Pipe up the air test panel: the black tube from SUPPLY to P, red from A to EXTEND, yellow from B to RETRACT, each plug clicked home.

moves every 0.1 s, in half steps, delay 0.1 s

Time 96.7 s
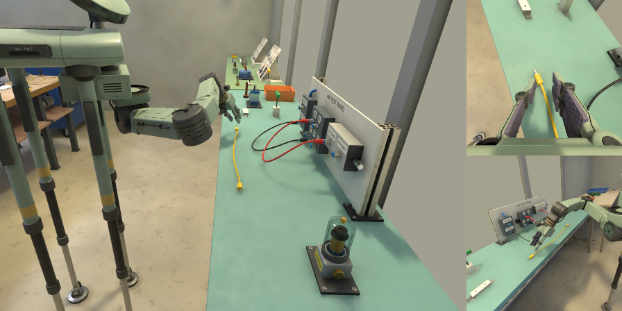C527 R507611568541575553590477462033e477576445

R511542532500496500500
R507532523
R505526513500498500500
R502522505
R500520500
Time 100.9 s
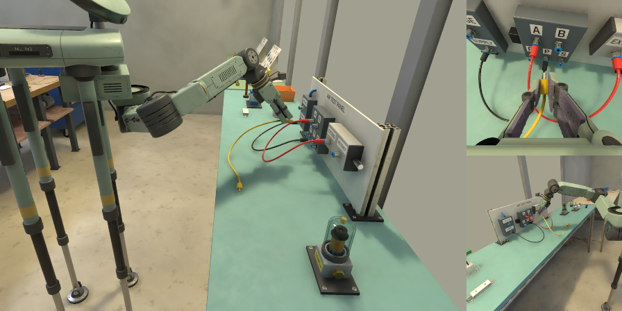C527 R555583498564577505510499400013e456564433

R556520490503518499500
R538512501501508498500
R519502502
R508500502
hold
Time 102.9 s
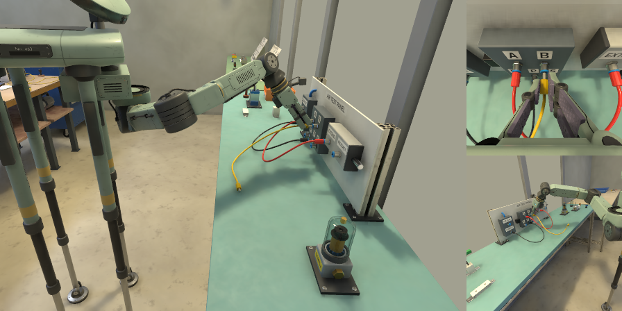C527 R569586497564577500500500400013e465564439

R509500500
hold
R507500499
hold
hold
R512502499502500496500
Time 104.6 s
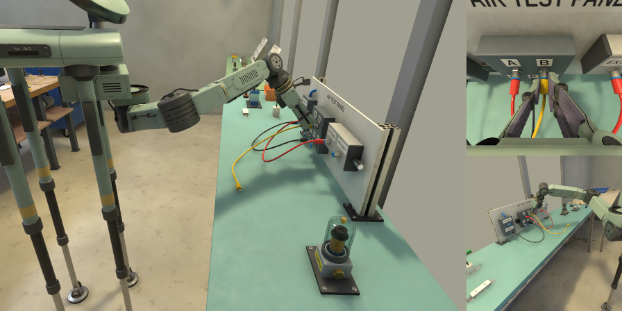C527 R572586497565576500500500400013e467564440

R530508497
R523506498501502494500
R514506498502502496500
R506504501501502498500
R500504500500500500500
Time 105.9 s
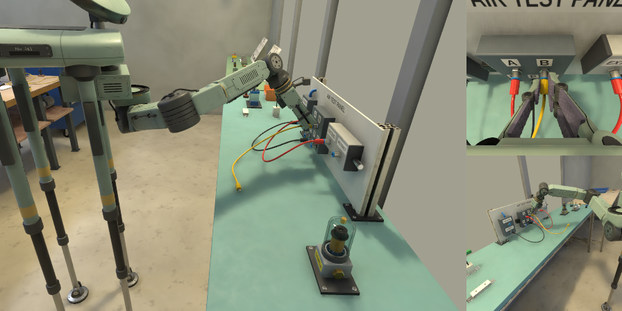C527 R572586497565576500500500400013e466564440

hold
hold
hold
hold
hold
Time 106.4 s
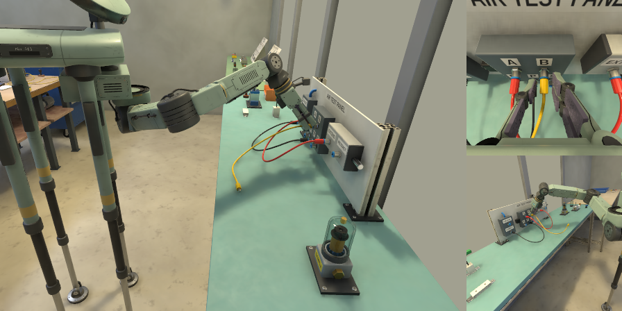C527 R571586497565576500500500400030e466564440

R495494502
R479478501
R462470497499506502500
R442476492497520501500
R434492485496530500500e480488490
R434504479495536497500e486500489
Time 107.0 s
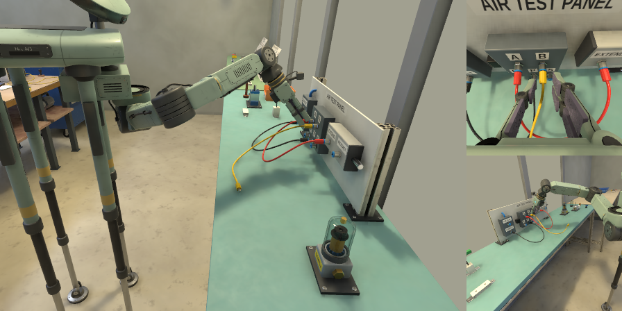C527 R562581496564576493491499400029e461559438

R440514468493538496500e480492490
R445520462491538496500
R449524455491540496500
R452526452493540496500
R452526448492540498500e489494495
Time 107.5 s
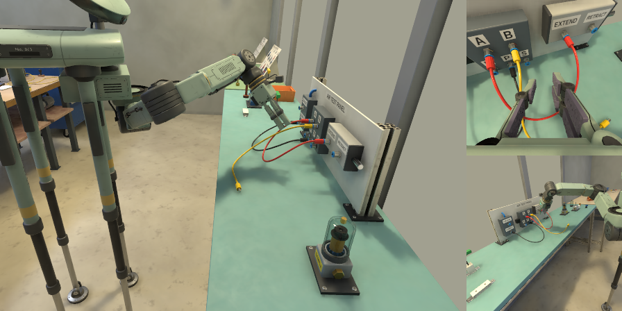C527 R546585487560572466457493410029e455555436

R456526449493538501500e498504495
R457530448494538504500
R458530449496538507500
R460528449500540509500
R460526449504540511500
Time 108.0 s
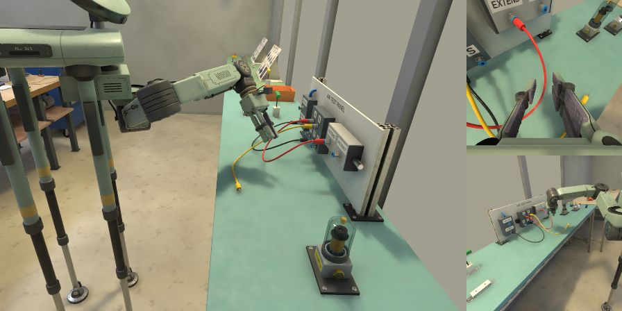C527 R534593473543571444428488431029e454556435

R461526452505536512500
R461528452505538512500
R462528455507538512500e489498495
R462526455508536511500e486498493
R460524454506536510500e485504490
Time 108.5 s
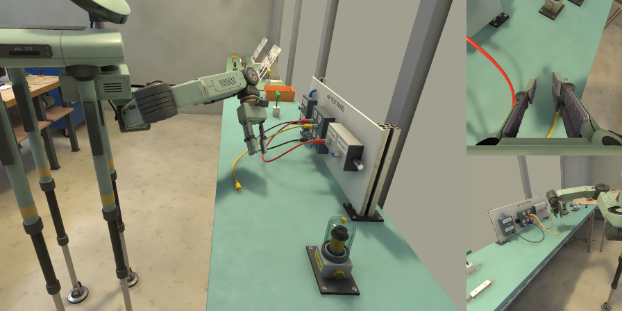C527 R523600460514577438410483459029e451556433

R460526454505538509500e484506488
R461528452504534506500e477500489
R463524457503520504500
R469518467502508501500
R486508484
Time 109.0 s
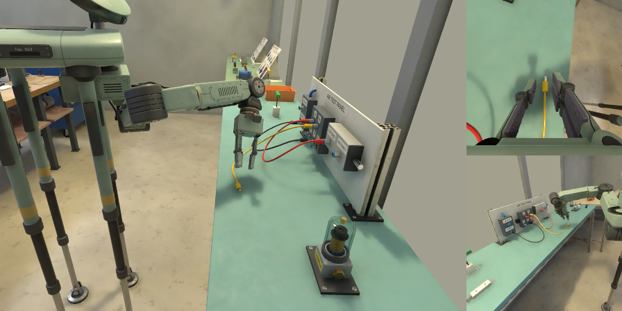C527 R513607448493580441404479483029e444558429

R497502496
hold
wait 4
R501500498
hold
hold
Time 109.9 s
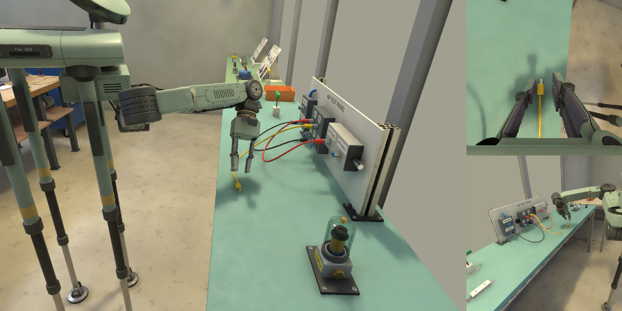C527 R512608447493580441404480483029e444558429

hold
R499528502500502500500e503502499
R497554501e506502501
R497554501499502502500e505498503
R499542502500502500500e507500504
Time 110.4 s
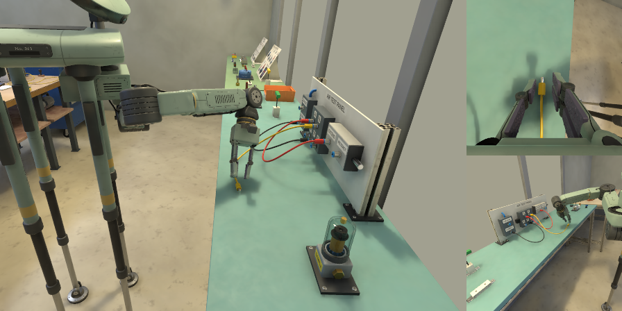C527 R511616447492580440403479485029e445558429

R499534502
R500528500
R500514500
hold
R500500500
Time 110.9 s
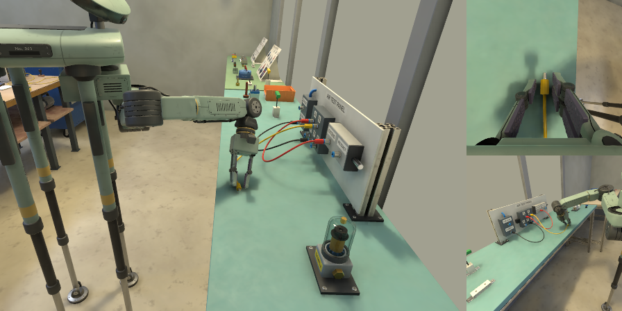C527 R511622447492580441403479485029e446559429

hold
hold
hold
R500500500500500500470
hold
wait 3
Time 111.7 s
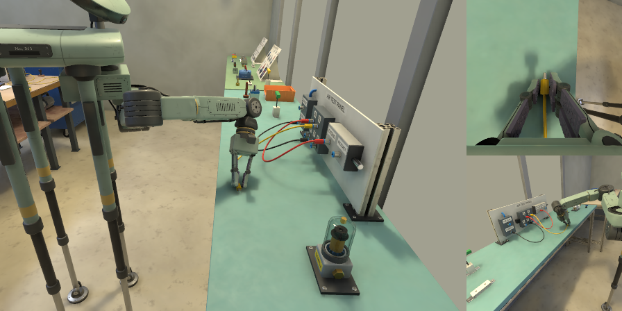C527 R511622447492580441403479485015e446560429

hold
hold
hold
hold
hold
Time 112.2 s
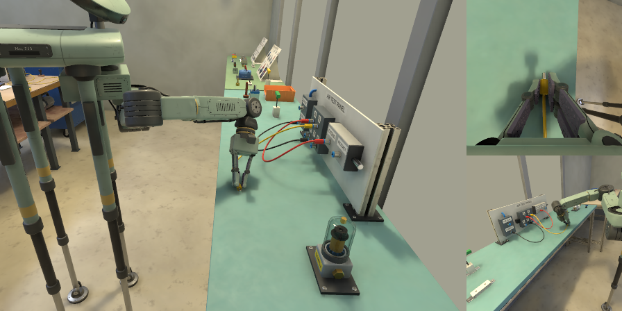C527 R511622447492580441403479485014e446560429

R500492500
R502478501
R510466498500494500500e496496500
R525460494501480498500e491502496
R537460492502468496500
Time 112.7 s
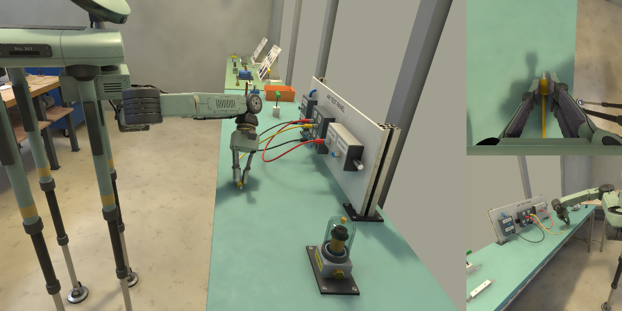C527 R513617447494580441404480482014e444559429

R545466491501464494500
R547470490501462494500
R549470491503460495500e480506490
R548470492503460495500e481520484
R546472491504462493500e483522485
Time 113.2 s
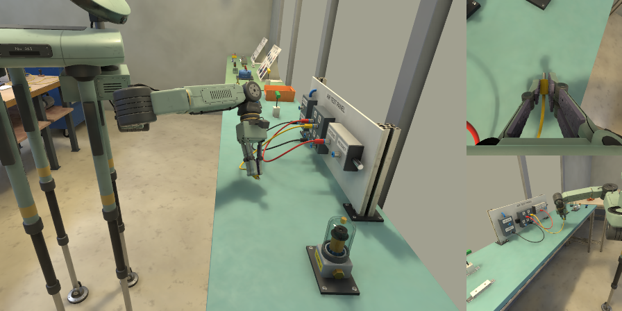C527 R525607444518581444415484450014e440560426

R547470490504462493500
R547470490503462495500
R546470491504462495500
R548470492504460495500
R546470493504460495500
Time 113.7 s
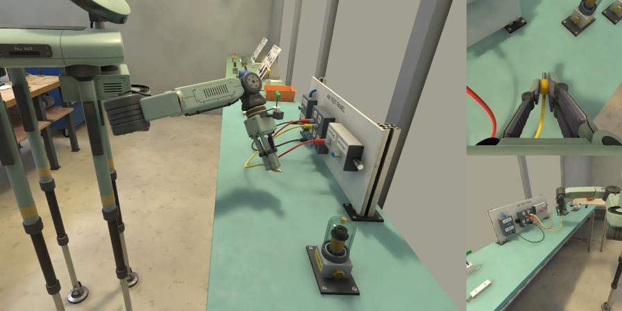C527 R538599442539582458438490422014e436564424

R546470493504460495500
R546472493504462495500
R548470492505462498500
R546470493505462498500
R546470493505462498500
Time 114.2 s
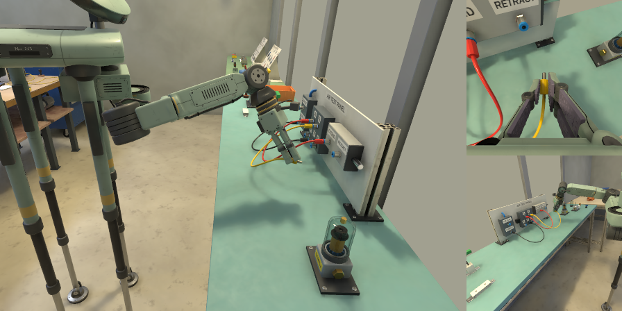C527 R551591440553582479470495405014e438568423

R547474494505462498500
R548482497505462498500
R545490500504470497500
R536496500501484498500
R522498500
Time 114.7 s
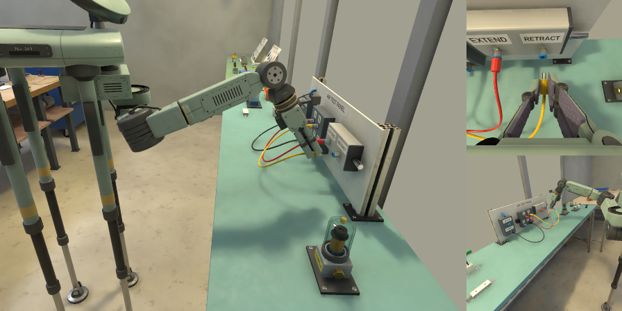C527 R563586438557582500501500400014e447572425

hold
hold
R500500500
hold
hold
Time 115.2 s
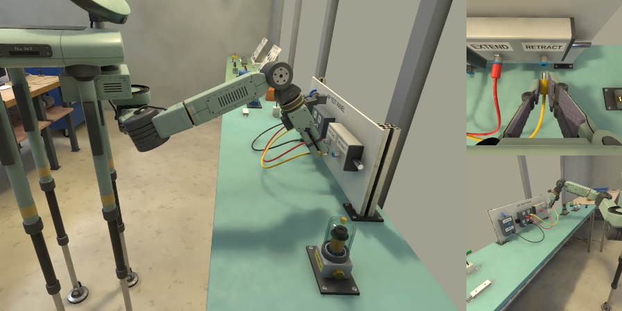C527 R565586438558582501501500400014e448572426

hold
hold
R513500502
R526502502
R525502503
